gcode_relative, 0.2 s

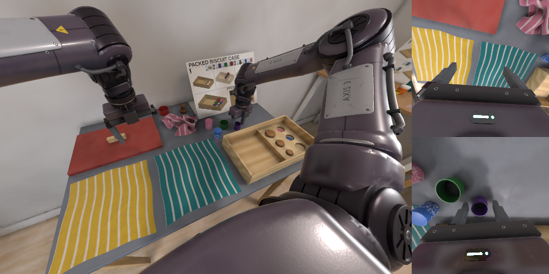R 509 -460 28, 0 0 -100, 0 -100 0, 56. L 512 -10 198, 0 0 -100, 0 -100 0, 110. Base. Head -30 48. Camera 125 -42 534, 58 -33 -75, -50 -87 0

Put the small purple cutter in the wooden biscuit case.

T1 G91 G1 X-0.3 Y0.0 Z-1.9
